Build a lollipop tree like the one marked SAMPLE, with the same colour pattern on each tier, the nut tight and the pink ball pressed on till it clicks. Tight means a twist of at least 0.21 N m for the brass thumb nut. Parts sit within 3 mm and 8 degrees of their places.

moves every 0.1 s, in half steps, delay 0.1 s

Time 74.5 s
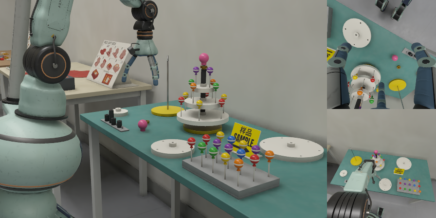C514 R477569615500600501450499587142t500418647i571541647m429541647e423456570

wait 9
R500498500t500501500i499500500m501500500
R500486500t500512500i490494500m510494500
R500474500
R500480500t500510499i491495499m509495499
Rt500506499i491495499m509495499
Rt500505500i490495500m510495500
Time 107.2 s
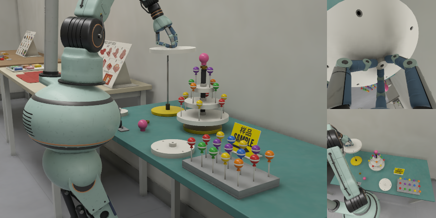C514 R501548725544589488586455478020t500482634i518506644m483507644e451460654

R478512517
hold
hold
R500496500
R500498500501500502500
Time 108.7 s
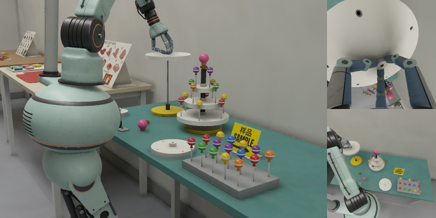C514 R497555728542590490587457478020t500482634i518506644m483507644e450464658

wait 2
R500498500
hold
R500500500
R498506499
R498512499
R500518500
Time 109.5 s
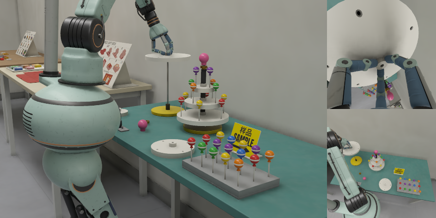C514 R497557728542590491587457478020t500482634i518506644m483507644e450464659

R500522500
R498526499499500498500
R498528501499500496500
R498534501499500496500
R498540499500500494500
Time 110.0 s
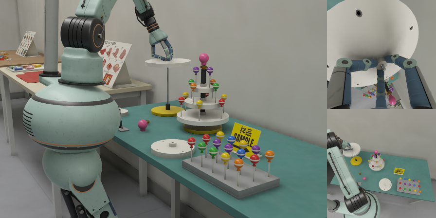C514 R497564728543589490587455478020t500482634i518506644m483507644e450467661

R498548501498500493500
R496556501498500493500
R496560501
R498560499
R498560499
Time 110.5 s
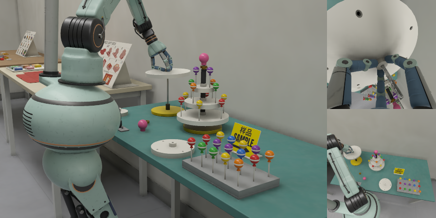C514 R497578728548587488584450478020t500483634i517507644m483507645e450474667

R498560499
R498560499
R498560499
R498560499
R498560499
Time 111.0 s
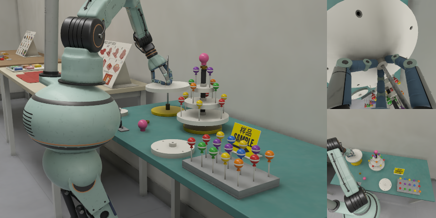C514 R497595728548587488584450478020t500483634i518507644m484507644e452484672

R498558499
R498556499
R496544499
R498530499
R498516499
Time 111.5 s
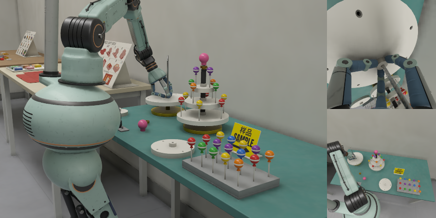C514 R497610728548587488584450478020t500483634i518507644m484508644e453494677

R498508499
hold
hold
Rt500500501i502502499m498502499
Rt500501500i508505498m492505498
Rt500500499i508505498m492504498
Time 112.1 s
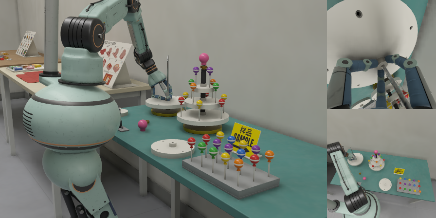C514 R497613728548587489584450478021t500483633i519508644m483508644e453496677

Rt500499500i508504497m491504498
R500502500i508504501m491505501
Ri504503503m495504503
R500500500i501502503m498502503
Ri498501502m501500502
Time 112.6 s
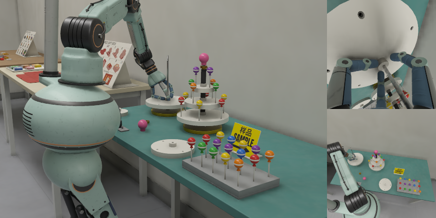C514 R497613728548587489584450478039t500484633i530514644m471515644e453496677

Ri498500501
hold
hold
hold
R489488503
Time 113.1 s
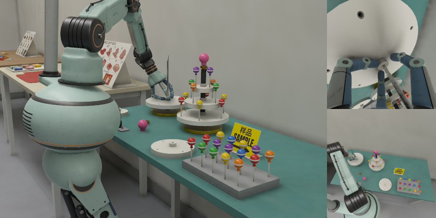C514 R497613728548587489584451478038t500483633i528515646m472515646e453496677

R477472508
R466456511
R454448509i500501501m500501501
R442442498
R430444482
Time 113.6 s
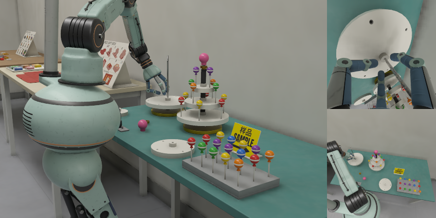C514 R489604730548587489584450478039t500483633i528515646m472516646e448490676

R427464451500504500500m501500500
R427488420
R432504405498504501500
R440514399498506501500
R445522396499506502500
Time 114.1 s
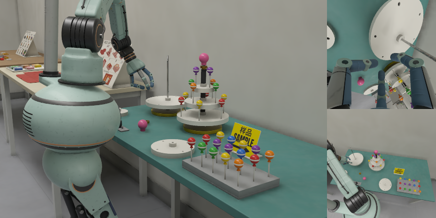C514 R470597714548587488583450476039t500483633i528516646m472516646e438474669

R447524397499506502500
R445524396498506501500
R445524396498506501500
R446524399498506501500
R450524402
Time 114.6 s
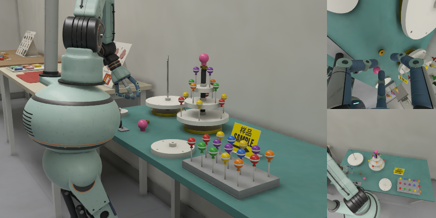C514 R455603685548587486582450472039t500483633i528516646m472516646e431467665

R455520412499504502500
R460518422499504502500
R470516439
R478512456
R486506475
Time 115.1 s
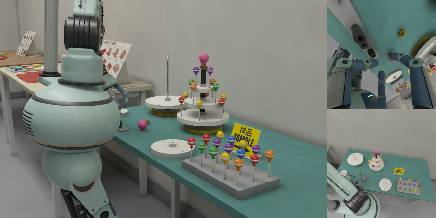C514 R444608662547587484582450470039t500483633i528516646m472516646e422468666

hold
hold
hold
R501530502498502499500
R501556504
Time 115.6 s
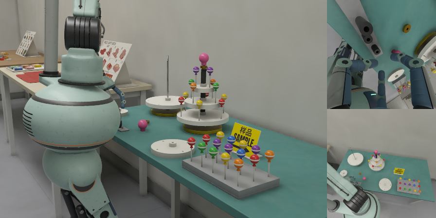C514 R442609659547587484582451470039t500483633i528516646m472516646e420469667

R499556504498500499500
R499544502
R500532500
R500520500
hold
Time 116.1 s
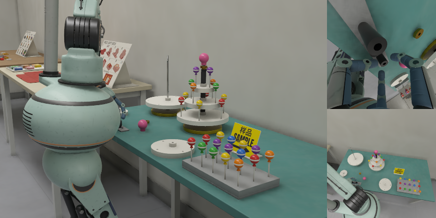C514 R442622659547586482581450470039t500483633i528516646m472516646e419482675

R500502500
hold
hold
Ri491495500m508495500
Ri492496502m508495502
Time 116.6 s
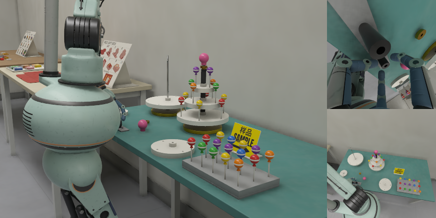C514 R442623659547587482581450470039t500483633i528516646m472516646e419483676

Ri492495502m508495502
Ri490494500m510494500
Ri488493498m512493498
Ri487493496m513493496
Ri485493495m514493495
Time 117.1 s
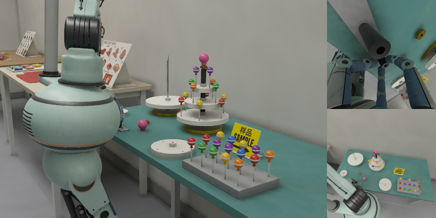C514 R442623659547587482581450470020t500483633i517509648m484508648e419483676

Rm515494495
Ri485496495m515496495
hold
hold
R500486500
R501468502
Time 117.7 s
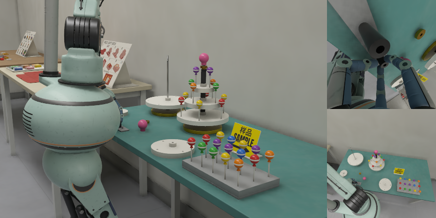C514 R442623659547586482581450470018t500483633i516506649m485506649e419483676

R506450508
R515436519
R529426536500498500500
R541424552498496499500
R550424563499494498500
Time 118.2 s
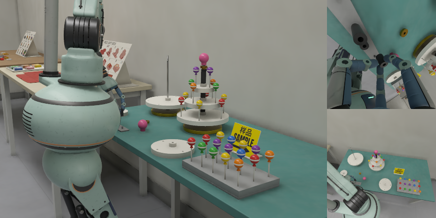C514 R446608664547587483582450471017t500483633i516505649m485504649e424468666

R556424571501494498500
R558424573501494498500
R558424573499494498500
R558424573499494498500
R558426573501494498500
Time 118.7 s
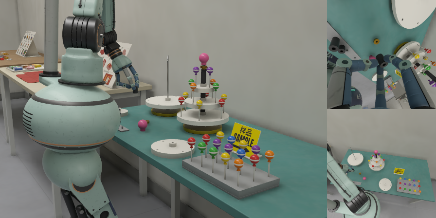C514 R461587683548587485583450475017t500483633i516505649m485504649e434456654

R560426574501492498500
R560426574499492498500
R559426576499494498500
R559426576501494498500
R558430571501494498500
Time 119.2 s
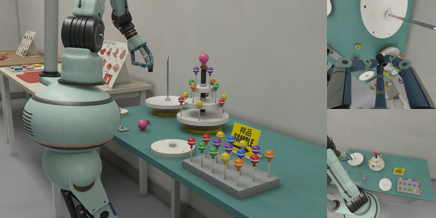C514 R477566704549586488584450481017t500483633i516505649m485504649e440453649

R556434571501494498500
R553446568
R549462560501498496500
R542478550
R532488541501498498500
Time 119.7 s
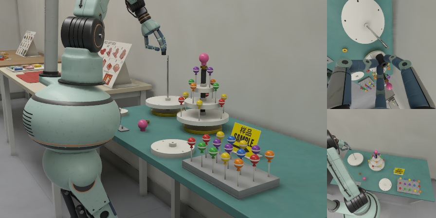C514 R491550723550586490585449484017t500483633i516505649m485504649e444458654

R516494523
hold
hold
hold
R500502500
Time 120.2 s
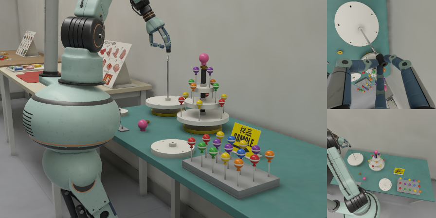C514 R496548729551586490584449485017t500483633i516505649m485504649e446461657

R498504499500498500500
R494508498499496502500
R494510498
R498510499
R500510500
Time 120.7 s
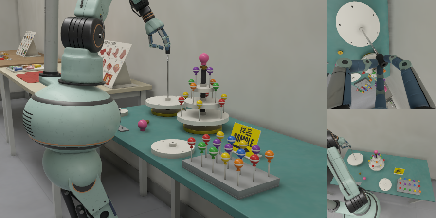C514 R495549728550586491585449486017t500483633i516505649m485504649e446461657

R500512500
R500512500
R500512500
R500512500
R500512500
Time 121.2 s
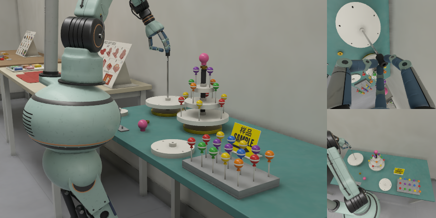C514 R495552728550586491585449486017t500483633i516505649m485504649e446462658

R500510500
R500508500
hold
R500502500
hold
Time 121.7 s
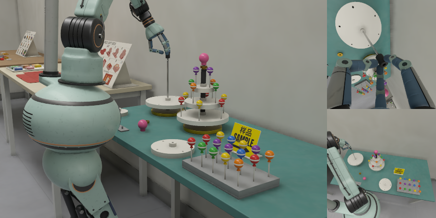C514 R495555729550586491585449486017t500483633i516505649m485504649e446463659

hold
R500508500
R500516500
R500522500
R500524500
R500528500
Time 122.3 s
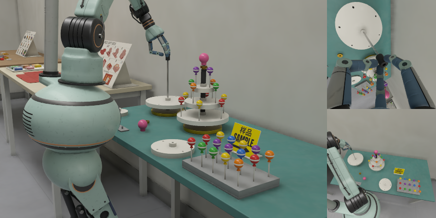C514 R495558728550586491585449486017t500483633i516505649m485504649e447464660

R499530502500498500500
R500536500
R500542500
R500550500
R500558500
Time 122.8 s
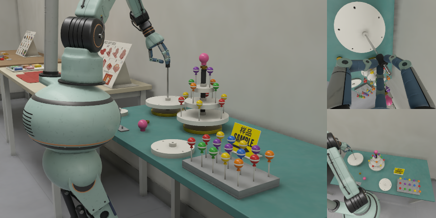C514 R495567729550586491585449487017t500483633i516505649m485504649e448468663

R500560500
R500560500
R500558500
R498560499
R498560499
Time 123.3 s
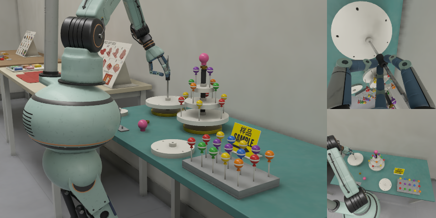C514 R495584729550586491585449487017t500483633i516505649m485504649e449476668

R500560500
R500560500
R498556499
R498544499
R500530500
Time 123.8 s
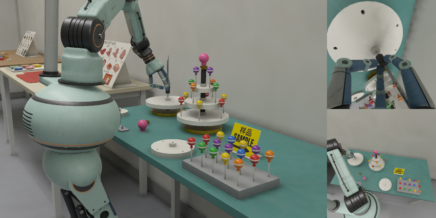C514 R495600729550586491585449487017t500483633i516506649m485504649e451486674

R500516500
R500508500
R500504500
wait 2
Ri510506500m491505500
Ri508505499m492505499
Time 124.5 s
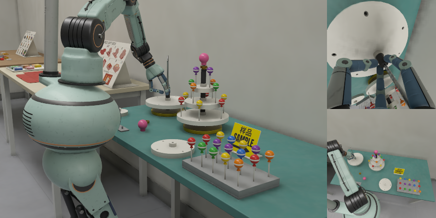C514 R495604729550586491585449487017t500483633i516506649m485504649e451489675

Ri508505499m492505499
Ri509506499m491506499
Ri506505499m493507499
Ri503504499m496506499
hold
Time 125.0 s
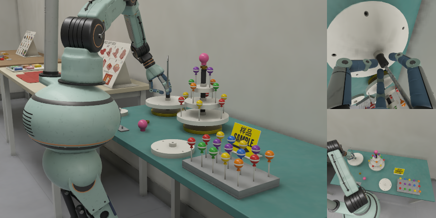C514 R495605729550586491585449487035t500483633i527513648m473512647e451489675

hold
Ri500501499
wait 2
R487486502t500490502i500500486m500500486
R473470507t500489499
R460454507i499500489m501500489
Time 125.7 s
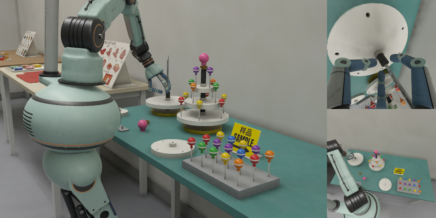C514 R493602729550586491585449487039t500477635i526515639m474515639e450488675

R453444505i494497497m506497497
R446436486500506500500i489494499m511494499
R447436460500512500500t500502499i489494500m511494500
R464450423498522499500t500506500i493496500
R482470392498532499500t500512500i495497500m505497500
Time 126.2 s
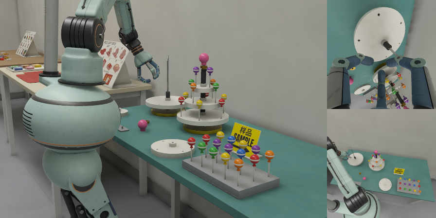C514 R480587723550586489584449481027t500474632i516510633m484509633e442475670

R494488379498538499500t500511500
R502498373498542499500t500502498i493496496m507496496
R506508374498546499500t500502500i499499500m501499500
R507514375498546499500t500504498i494496496m506496496
R511518376498546499500t500510494i489493491m512493491
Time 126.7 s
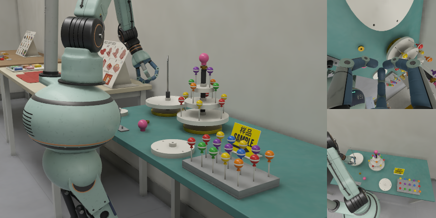C514 R479585689543585471571448452011t500484632i510506631m490506632e444462659

R513522377498546499500t500501501i502501502m498501502
R516524375496546499500m494504504
R516524375496546499500
R517522378498544499500i503502501
R520522377498544499500
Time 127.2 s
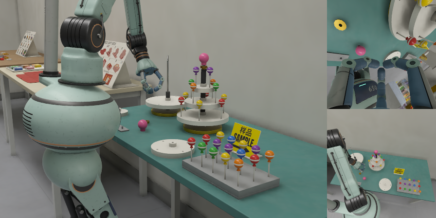C514 R483591655528585454544447428011t500486633i511506633m488506632e454459652

R521522377498546499500
R525524380498546499500
R530524382498544499500
R536524385496544499500
R540526387496540499500
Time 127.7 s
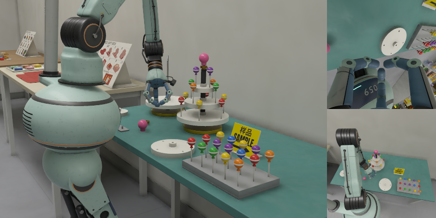C514 R490598622506584446510446417012t500486633i512507632m488507633e471461641

R543528390498536499500
R541528402498528499500
R539524416498518499500
R534518435498510499500
R527514452
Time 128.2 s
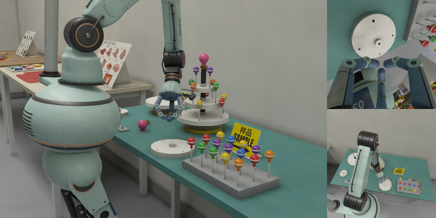C514 R500605595490583445486444418012t500486633i512507632m488507633e491467625

R514508475
hold
R502500501
R502500501500500500500
R500500500
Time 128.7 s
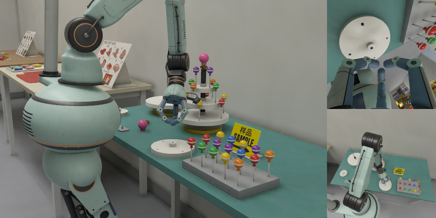C514 R503606590490583445486444419012t500486633i512507632m488507633e495470620

hold
hold
Ri492496502m508496502
Ri507504507m493504507
Ri509506507m491506507
Ri513508507m487507507
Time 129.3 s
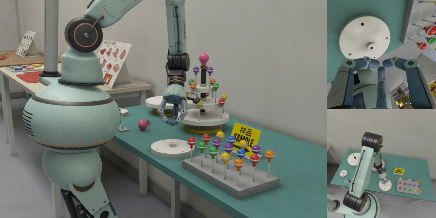C514 R503606590490583445485444418014t500486633i513507637m487508637e495469620

Ri509505506m491505506
Ri507504505m493504505
Ri506503504m494503504
hold
Rm498501501
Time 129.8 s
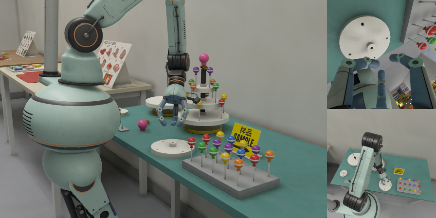C514 R503606590490583445485444418034t500486633i527515646m473515646e495469620

hold
hold
R505534506
R507566510
R504570507
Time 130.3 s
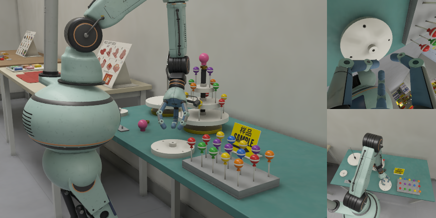C514 R503611591490583445485444419036t500486633i528516646m472516646e496472621

R499556502
R499540498
R499526496
R500518494
R499510496
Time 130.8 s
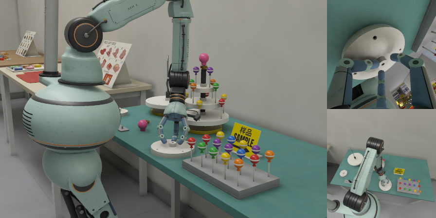C514 R503624591490583445485444419036t500486633i528516646m472516646e504485624

R499506498
R499504498
hold
R500502500
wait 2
Ri491495500m509495500
Ri489494500m511494500
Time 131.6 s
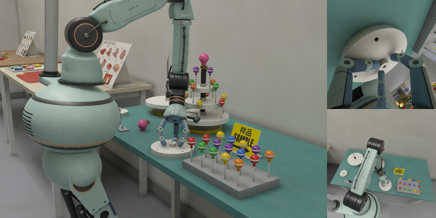C514 R503625590490583445485444418035t500487632i528516646m472516646e505487624

Ri482490492m518490492
Ri483490491m517490491
Ri483490490m517490490
Ri483490490m517491490
hold
hold
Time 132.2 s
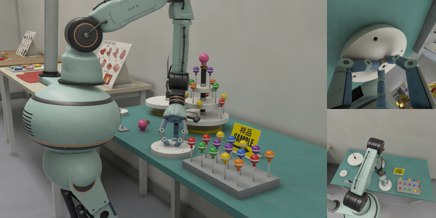C514 R503625590490583445485444418020t500486632i517509644m483509644e505487624

hold
R502486501
R502470501
R496454505500498500500
R492442512500496500500t500503499
R489438524500494500500
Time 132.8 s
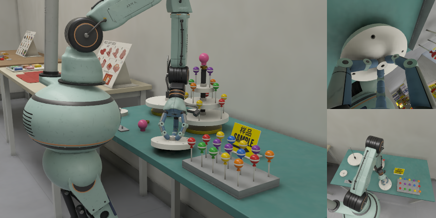C514 R503617591491583445486444418020t500483634i518507644m483507644e502481623

R487446530500492500500
R492468521500494500500
Rt500504498
hold
hold
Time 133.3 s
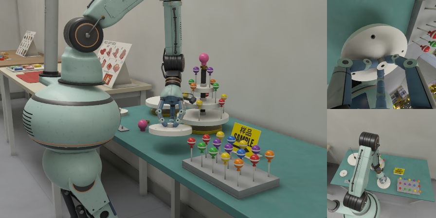C514 R501608595494583445490445417020t500483634i518507644m483507644e493471625

R491476522500492500500
R480450546500482500500
R472434567502474499500
R470428581502468499500
R471424592502464501500
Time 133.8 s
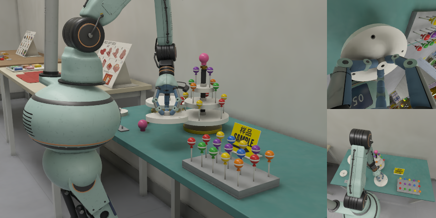C514 R497597607503584446502446416020t500483634i518507644m483507644e483462629

R473424598504462501500
R478424602504462501500
R484424606503462503500
R491428608501460502500
R497430610502460501500
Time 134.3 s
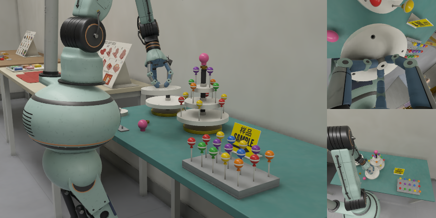C514 R491577634521586453533448421020t500483634i518507644m483507644e458447631

R501430611504460501500
R505432610503460503500
R507436610501460502500
R511442612501458502500
R512448616503458503500
